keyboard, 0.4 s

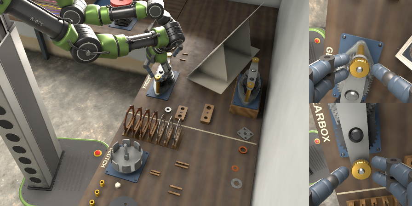R 3 920 1042, 2 100 -1, 93 -3 -37, 30, tips 0 -24 145, 12 23 147, -12 23 147. L 60 920 1200, -3 100 0, 98 3 -20, 30, tips 0 24 145, 12 -24 147, -12 -23 147. Base. Camera 1863, -1 72 69, 100 1 0

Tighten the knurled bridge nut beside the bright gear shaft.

R> x15 thumb 0 7 0 index 0 -9 0 middle 0 -9 0 L> e1 x24 thumb 0 -8 1 index 0 8 0 middle 0 9 0
